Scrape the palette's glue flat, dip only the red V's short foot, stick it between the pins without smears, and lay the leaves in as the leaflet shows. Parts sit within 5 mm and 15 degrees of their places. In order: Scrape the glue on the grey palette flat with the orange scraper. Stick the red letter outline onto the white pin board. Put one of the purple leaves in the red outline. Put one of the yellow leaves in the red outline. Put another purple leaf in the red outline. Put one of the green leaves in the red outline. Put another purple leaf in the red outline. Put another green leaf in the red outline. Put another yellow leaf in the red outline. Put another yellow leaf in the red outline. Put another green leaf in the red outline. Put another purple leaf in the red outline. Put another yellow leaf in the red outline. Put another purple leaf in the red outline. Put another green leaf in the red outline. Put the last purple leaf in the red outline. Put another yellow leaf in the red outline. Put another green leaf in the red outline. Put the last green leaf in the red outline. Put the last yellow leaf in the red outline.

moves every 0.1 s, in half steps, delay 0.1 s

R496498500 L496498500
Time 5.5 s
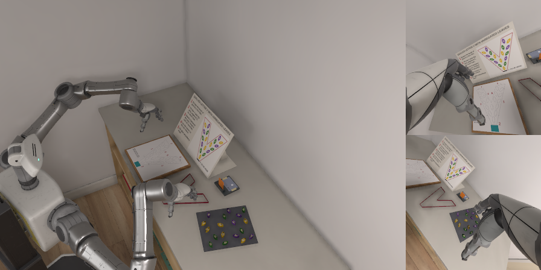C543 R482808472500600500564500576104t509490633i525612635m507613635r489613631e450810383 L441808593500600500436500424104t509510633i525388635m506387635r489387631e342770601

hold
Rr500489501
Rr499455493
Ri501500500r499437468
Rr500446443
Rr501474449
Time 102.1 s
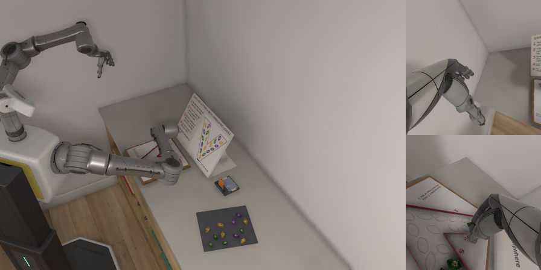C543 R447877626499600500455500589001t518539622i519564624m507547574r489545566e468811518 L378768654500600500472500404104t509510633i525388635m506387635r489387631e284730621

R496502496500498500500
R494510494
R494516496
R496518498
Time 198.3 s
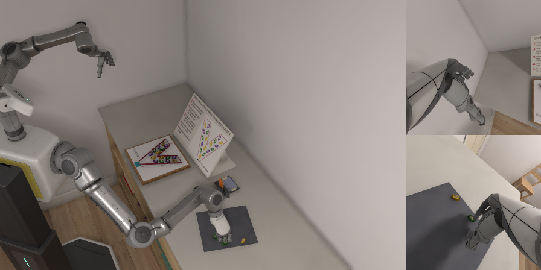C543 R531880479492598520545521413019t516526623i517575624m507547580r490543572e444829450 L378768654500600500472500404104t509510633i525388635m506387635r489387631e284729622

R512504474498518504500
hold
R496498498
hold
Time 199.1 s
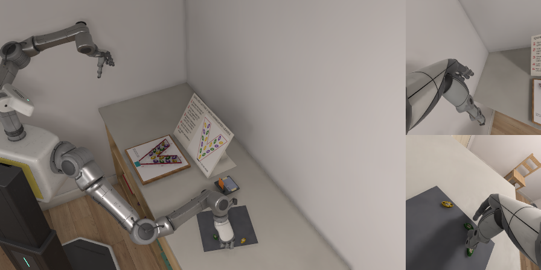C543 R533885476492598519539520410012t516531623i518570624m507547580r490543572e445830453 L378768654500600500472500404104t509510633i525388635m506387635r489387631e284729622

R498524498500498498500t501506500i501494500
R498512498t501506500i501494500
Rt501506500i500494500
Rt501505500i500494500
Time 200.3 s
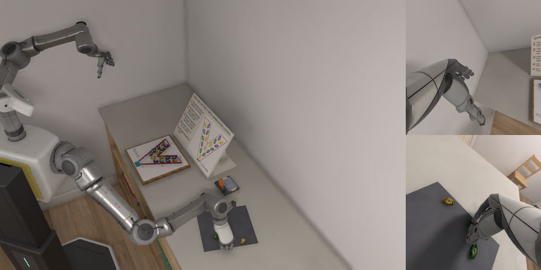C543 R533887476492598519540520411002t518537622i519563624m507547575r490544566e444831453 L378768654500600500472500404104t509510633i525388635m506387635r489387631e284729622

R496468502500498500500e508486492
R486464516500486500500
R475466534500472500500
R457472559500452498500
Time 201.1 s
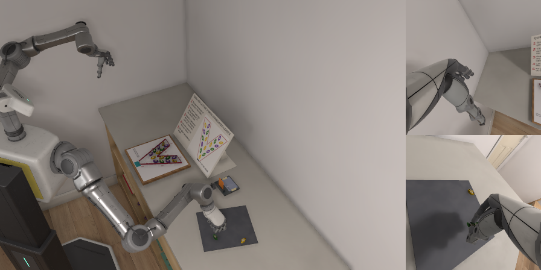C543 R518878497486599510584517448002t518537622i519563624m507547574r490544566e439827442 L378768654500600500472500404104t509510633i525388635m506387635r489387631e284729622

R430496595502428498500e492490482
R430496593504430498500e498488488
R428496595504430498500
R428496593504430498500
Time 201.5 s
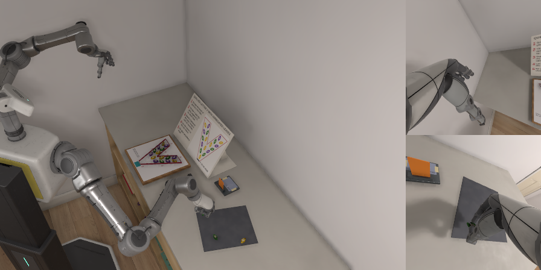C543 R503878516485599503599515496001t518537622i519563624m507547574r490544566e438825439 L378767654500600500472500404104t509510633i525388635m506387635r489387631e284729622

R428496593504432498500
R428496593504434498500
R428496593504434498500
R428496593504436498500e534484525
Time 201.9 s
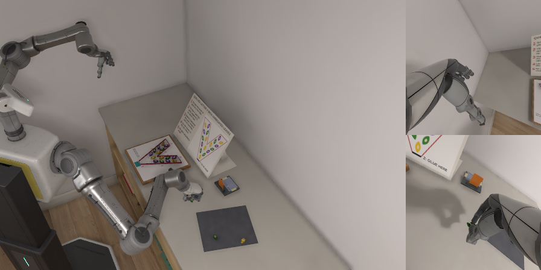C543 R488877535487599497590513542001t518537622i519563624m507547574r490544566e442823441 L378768654500600500472500404104t509510633i525388635m506387635r489387631e284729622

R428494591506438498500
R426494591506440500500
R426492593506440500500
R426492591506442498500
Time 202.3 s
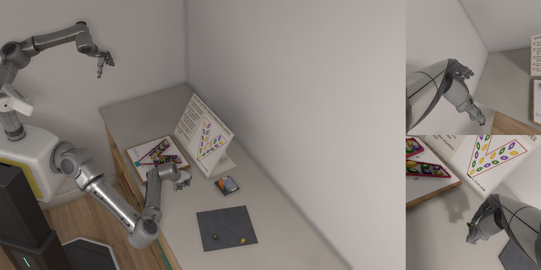C543 R473877554490599494563511577002t518537622i519563624m507547574r490544566e449820449 L378768654500600500472500404104t509510633i525388635m506387635r489387631e284729622

R426492591506444498500t499503500
R424490591506446498500t499503500
R424490589506448500500t499503499
R424488587506452500500t499503499
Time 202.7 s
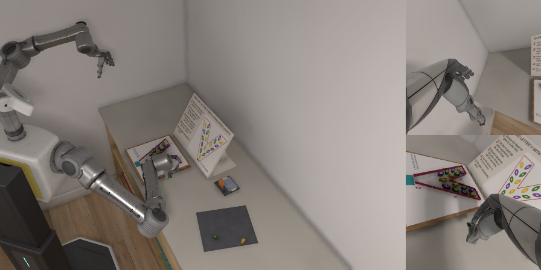C543 R457875572494600494529507595001t517538623i519563624m507547574r490544566e457820462 L378768654500600500472500404104t509510633i525388635m506387635r489387631e284729622

R424488587506456498500t499503499
R424488587506460498500t499503499i501497498
R422488585506464498500t499503499
R423492581508472498500t499503499
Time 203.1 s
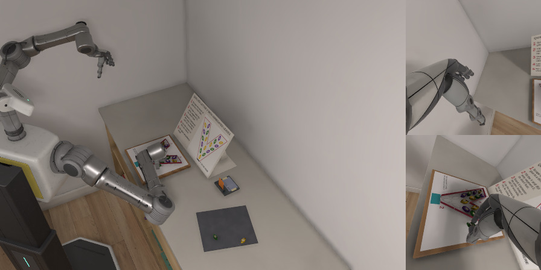C543 R442874590498600496500504600001t517538623i519563623m507547574r490544566e460824480 L378768654500600500472500404104t509510633i525388635m506387635r489387631e284729622

R429500571508480498500t499503499i500498499
R449514549506490498500t499503499
R470522525504498498500t499503499
R486518510t499503499
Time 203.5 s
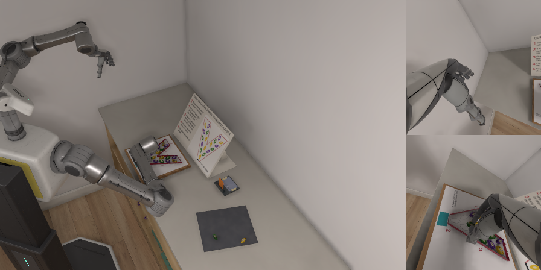C543 R431876600500600499491501600001t518538623i519563623m507547574r490544566e457831491 L378768654500600500472500404104t509510633i525388635m506387635r489387631e284729622

R494506502t499503499
Rt499503499
Rt499503499
Rt499503499e504510504 Le506512498
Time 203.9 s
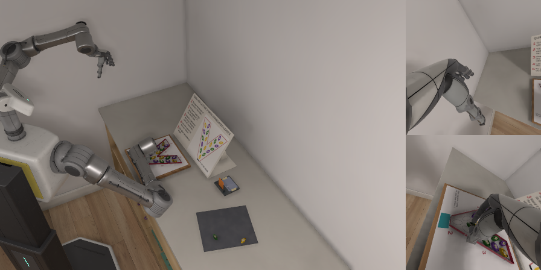C543 R430877601499600500492500600001t518538623i519563623m507547574r490544566e456832491 L378768654500600500472500404104t509510633i525388635m506387635r489387631e284729622

R498504498t499503499
R498510498502500500500t499503499
R498512498t499503499
R496518496t499503499
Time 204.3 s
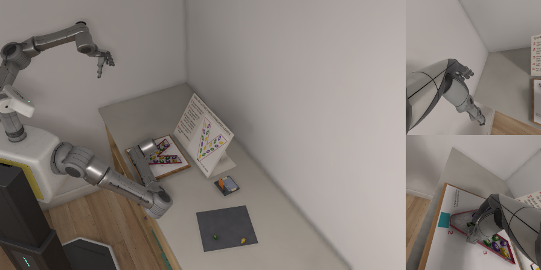C543 R430879601499600501492499600001t518538623i519563623m507547574r490544566e456835490 L378768654500600500472500404104t509510633i525388635m506387635r489387631e284730621

R498516498t499503499
R498510500t499503499
R498502500t499503499
Rt499503499
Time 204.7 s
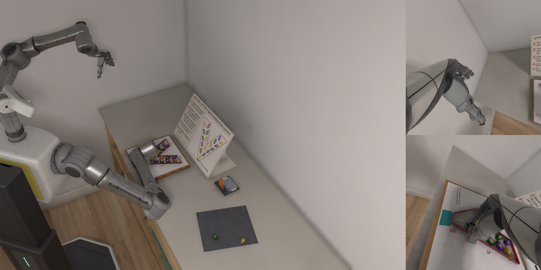C543 R430882601499600501492499600001t518538623i519563623m507547574r490544566e455836490 L378768654500600500472500404104t509510633i525388635m506387635r489387631e284730621

R498498498t499503499
Rt499503499
Rt499502499i500499500
Rt500501500
R498496498t500499500i500501500
R498490498
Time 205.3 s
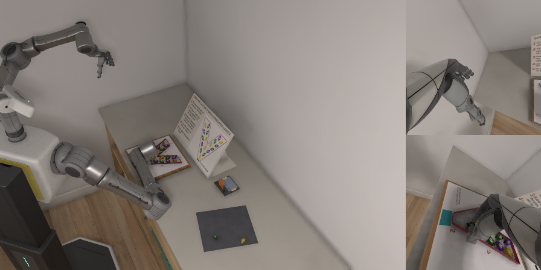C543 R430882601499600501492499600001t518538623i519563623m507547574r490544566e455836490 L378768654500600500472500404104t509510633i525388635m506387635r489387631e284730621

R498486498t500498500
R498478500t500497500i500502500m500500501r500500501
R500472496500502500500t499494500i499506500m500500502r500499503
R516474482498516500500t499492499i499509500m500499504r500499504
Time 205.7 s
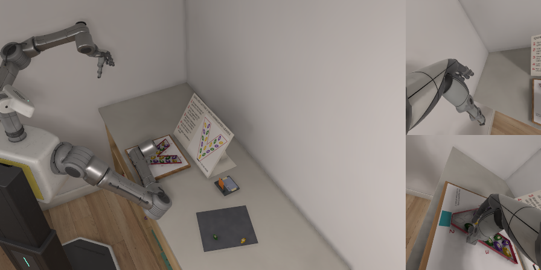C543 R430879601499600501492499600004t517535623i519565623m507547575r490544566e456834490 L378768654500600500472500404104t509510633i525388635m506387635r489387631e284730621

R535484467496530502500t499492499i499509500m500500504r500499504
R557492447496544506500t499494500m499500504
R571498431496554506500i499503500
R575502423496558506500
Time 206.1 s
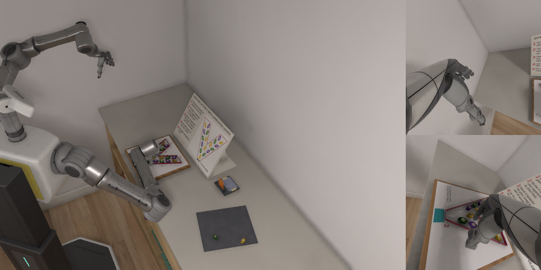C543 R440876593496600499516502599018t516527622i518574623m507547579r490543571e455834480 L378768654500600500472500404104t509510633i525388635m506387635r489387631e284730621

R575506421496556506500
R575506419496552506500
R576506417496548504500
R576504415496546504500
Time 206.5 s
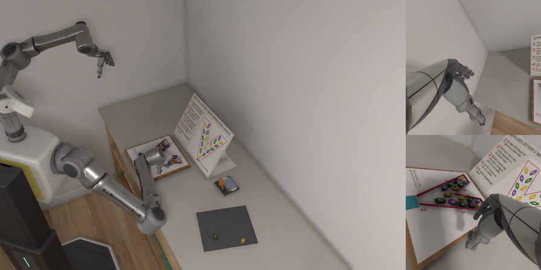C543 R456877577490599499553506585019t516526622i517575623m506547580r490543571e450834465 L378768654500600500472500404104t509510633i525388635m506387635r489387631e284730621

R574504415496544504500
R574504413496540504500
R572506413496536504500
R570504413496532504500
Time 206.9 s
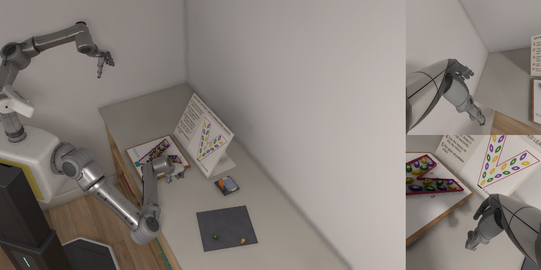C543 R472878559486599501575510565019t516526622i517575623m506547580r490543571e445831453 L378768654500600500472500404104t509510633i525388635m506387635r489387631e284730621

R568504411496530504500
R566502411496528502500
R566504409496524502500
R566502409496520502500e491470460
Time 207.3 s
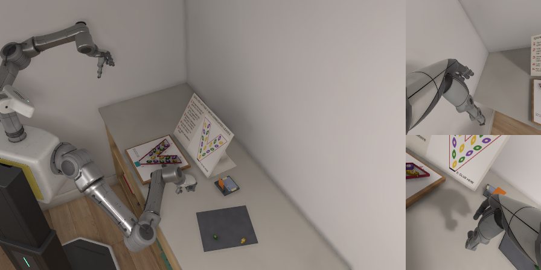C543 R486879541483599502587514548019t516526622i517575623m506547580r490543571e442827443 L378768654500600500472500404104t509510633i525388635m506387635r489387631e284730621

R564500407496516502500e495464462
R560500407496512502500
R558500407496508502500
R558498407496504500500
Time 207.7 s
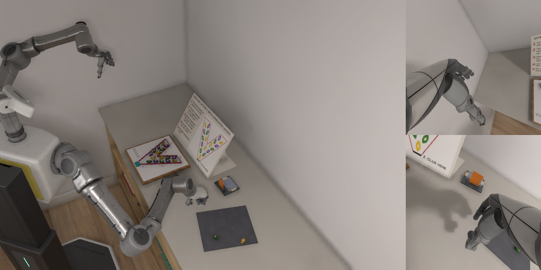C543 R500880522481598501591517538019t516526622i517575623m506547580r490543571e440819435 L378768654500600500472500404104t509510633i525388635m506387635r489387631e284730621

R556496405494500500500
R554498403494494500500
R552498403494490500500
R546498405492484500500
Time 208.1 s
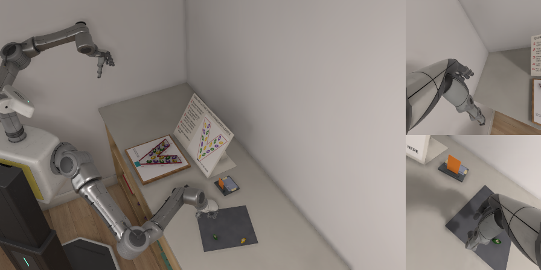C543 R513880503480598497590520539019t516526622i517575623m506547580r490543571e440811429 L378768654500600500472500404104t509510633i525388635m506387635r489387631e284730621

R540498411492478498500
R529500429494478496500
R519504448496482498500
R508502474496490498500
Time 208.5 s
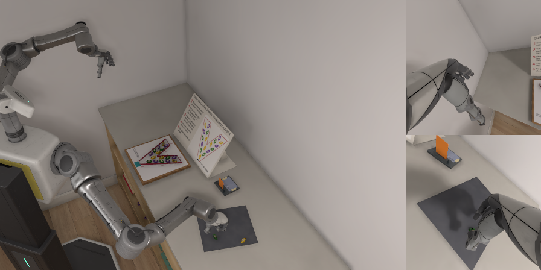C543 R521881486482598490584521551019t516526622i517575623m506547580r490543571e441803426 L378768654500600500472500404104t509510633i525388635m506387635r489387631e284730621

hold
hold
R496498498
hold
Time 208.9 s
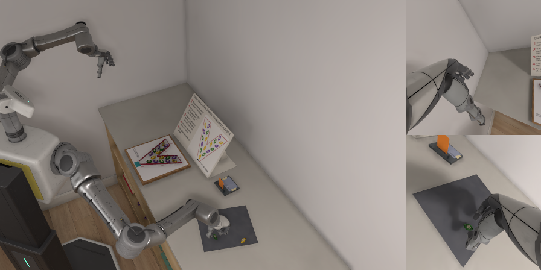C543 R522881484482598488582521553019t516526622i517575623m506547580r490543571e441803426 L378768654500600500472500404104t509510633i525388635m506387635r489387631e284730621

hold
R498514500502498500500t500504500i500497500
R500530500502496500500t501505500i501496501
R500532498t501505500i501496501
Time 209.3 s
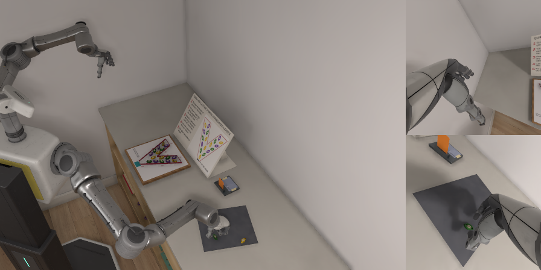C543 R522884484482598489582521554017t516527622i517574623m506547580r490543571e441805427 L378768654500600500472500404104t509510633i525388635m506387635r489387631e284730621

R500522498500498498500t501505500i501495500
R498510500500498498500t501505500i500494500
R496502500t501505500i500494500
Rt501505500i500495500
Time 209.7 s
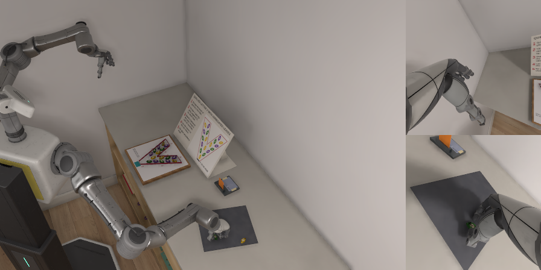C543 R522888484483598489581520555007t517534622i518568624m506547580r490543571e441807428 L378768654500600500472500404104t509510633i525388635m506387635r489387631e284730621

Rt501505500i501494500
Rt501505500i501494500
Rt500501499i500499499
Rt500503499i500497498m500500499r500500499
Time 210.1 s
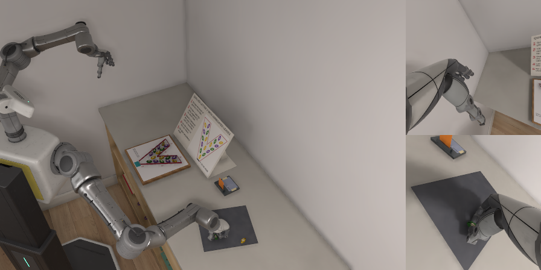C543 R522888484483598489581520555002t517538623i519564625m506547580r490543571e441807428 L378768654500600500472500404104t509510633i525388635m506387635r489387631e284730621

R498496498m500500497r500500497
R498492500t500504499i500496499
R498488500m500500497r500500497
R498478498m500500497r500501498
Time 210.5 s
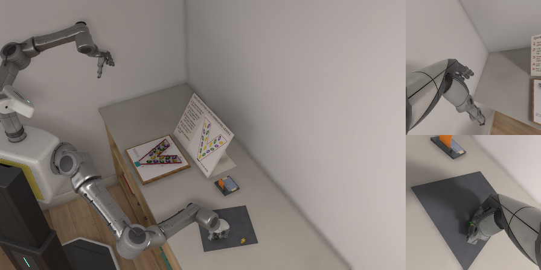C543 R522887484483598489581520555001t518538622i519563624m506547577r490543568e441806427 L378768654500600500472500404104t509510633i525388635m506387635r489387631e284730621

R496468500
R488462514500494500500
R475462532500486500500
R459468553500474500500
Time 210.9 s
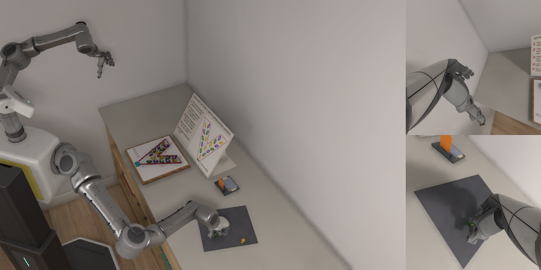C543 R521881486484598488579520558001t518538622i519563624m507547575r490544567e441802426 L378768654500600500472500404104t509510633i525388635m506387635r489387631e284730621

R447476571500466498500m500501499r499500499
R441482581502462498500
R436486583502462498500
R436490583502462500500
